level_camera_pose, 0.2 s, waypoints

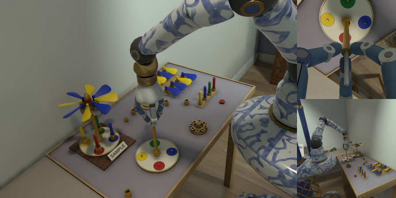R -47 584 686, 0 100 0, 95 0 -32, 15, tips 0 -16 146, 13 7 146, -14 6 146. Base. Camera 761, -6 59 81, 99 10 0
R488646421500600500595500468015t500500500i500500500m500500500 B500500500

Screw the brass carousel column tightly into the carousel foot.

R488646421501600500596499471017t500497500i503502500m497502500
